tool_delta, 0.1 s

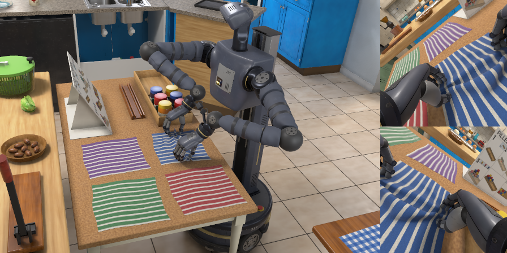R -19 1019 1604, -1 99 -12, -97 -4 -26, 30, tips 15 25 124, 21 70 126, 4 70 125, -12 70 122, -28 73 109. L 32 1020 1426, -5 99 9, 96 3 26, 33, tips 15 -23 124, 21 -70 125, 4 -72 125, -12 -69 122, -28 -71 109. Base. Camera 1035, 3 52 85, 100 -5 0

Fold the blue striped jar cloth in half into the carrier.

R500500502500500500499t500501500i500500501m500499500r500496500l500496500 L500501502500500500469t502476493i499512497m500508498r500503500l501503500 B500500500
